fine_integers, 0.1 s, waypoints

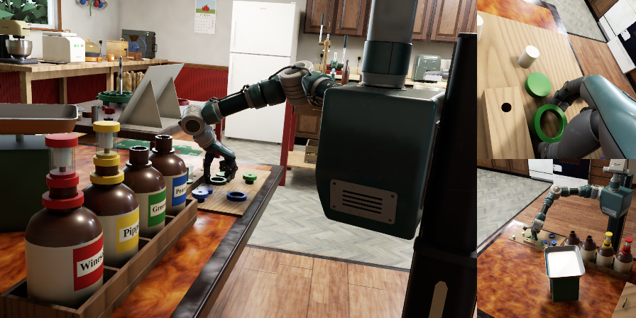R 587 -364 785, -1 0 -100, -44 -90 1, 52, tips 15 10 124, 24 78 125, 6 77 125, -10 40 60, -21 40 55. Base. Camera -111 764 1202, 47 -84 -25, -86 -50 7
58674,-36398,78455,30554,-7122,-209,5215,1490,996,12442,2367,7761,12531,615,7662,12521,-996,4016,6034,-2140,3993,5465,0,0,0

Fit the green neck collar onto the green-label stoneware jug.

59031,-35030,83455,30534,-7114,-222,3715,1504,1753,12372,2299,7437,12470,614,7363,12476,-1002,4019,5954,-2120,4045,5366,-10,65,4
